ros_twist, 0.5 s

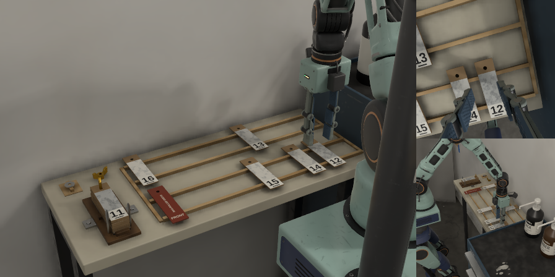R 440 -190 60, 0 0 -100, 0 -100 0, 44. Base. Camera -452 579 738, 76 -41 -51, -48 -88 -1

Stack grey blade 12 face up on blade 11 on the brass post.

twist: {linear: {x: -0.002, y: -0.013, z: -0.014}, angular: {x: 0.01, y: 0.00, z: 0.02}}
gripper: {position: 0.044}
cmd_vel: {linear: {x: 0.000, y: 0.000}, angular: {z: 0.000}}
